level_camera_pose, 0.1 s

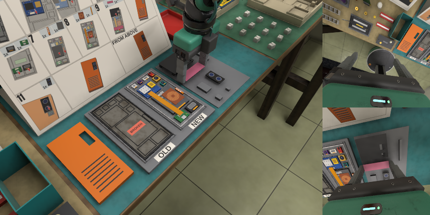R 82 444 499, 0 100 0, 68 0 73, 76. L -195 233 47, 0 100 0, 49 0 87, 110. Camera 467, 1 77 64, 100 -1 0
R520611375500600500568500573076 L451558262500600500549500587110

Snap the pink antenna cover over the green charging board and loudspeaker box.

R520610375500600500568500573073
